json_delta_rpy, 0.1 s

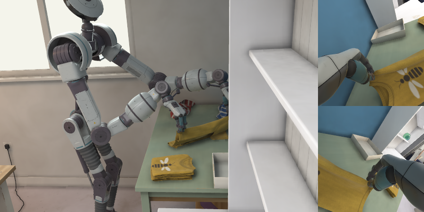R 602 -110 907, 5 -5 -100, 69 -72 7, 0, tips 21 52 153, 32 66 154, 6 64 154. L 867 144 904, 4 -6 -100, -69 72 -7, 0, tips 24 -53 153, 29 -72 154, 7 -59 153. Base. Camera 970 -1756 1685, -27 90 -35, 96 26 -7

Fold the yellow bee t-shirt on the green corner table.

{"right": {"position": {"x": 1.5, "y": -2.0, "z": 6.4}}, "left": {"position": {"x": 1.4, "y": -1.2, "z": 5.5}}}
